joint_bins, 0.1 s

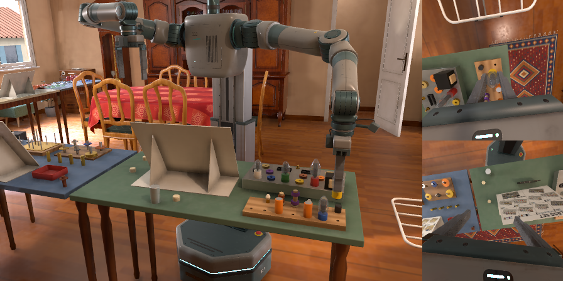R joints 106 32 -94 116 -76 89 -96, 512 -104 1235, 0 0 -100, 0 100 0, 128. L joints 75 74 -105 59 102 -62 -92, 491 770 937, 0 0 -100, 96 28 0, 34. Torso joints 880. Base. Camera 1522 1029 1394, -78 -56 -29, -58 81 -2

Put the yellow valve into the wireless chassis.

128 128 128 128 128 128 128 255 131 138 130 151 118 125 141 1 128 128 128 128
